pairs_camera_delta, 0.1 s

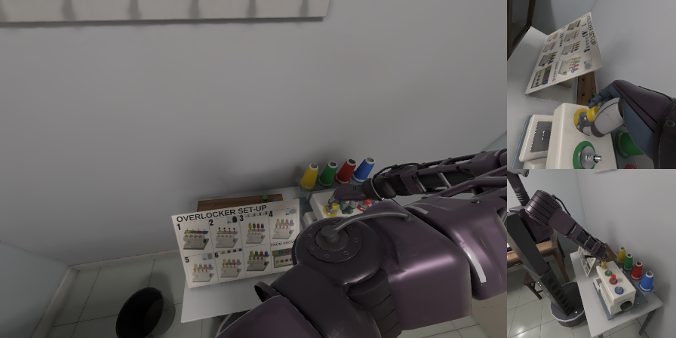R 285 134 572, 0 69 72, -93 -27 26, 17, tips 16 19 105, 13 61 105, 5 36 62, -9 34 55, -19 34 49. Base. Head -45 46. Camera 751, 0 -69 -72

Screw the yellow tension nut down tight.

position x=+13 y=-19 z=+19 rotation rx=-0.1 ry=+0.2 rz=+0.0 grip=+1 thumb thumb_x=-2 thumb_y=+0 thumb_z=+0 index index_x=+0 index_y=+0 index_z=+0 middle middle_x=+0 middle_y=+0 middle_z=+0 ring ring_x=+0 ring_y=+0 ring_z=+0 little little_x=+0 little_y=+0 little_z=+0 | head pan=+0.1 tilt=+0.0
